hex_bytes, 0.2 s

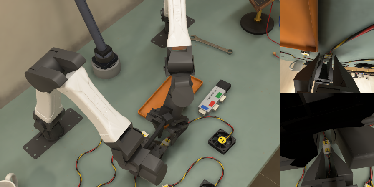R -16 954 581, 34 83 45, 79 0 -61, 23. L -3 953 604, -39 75 -53, 80 -1 -60, 43. Camera 968, -7 77 63, 100 9 0

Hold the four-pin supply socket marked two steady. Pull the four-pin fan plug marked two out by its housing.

8047F0800812806808D4080C81A8057DE8127FAD39
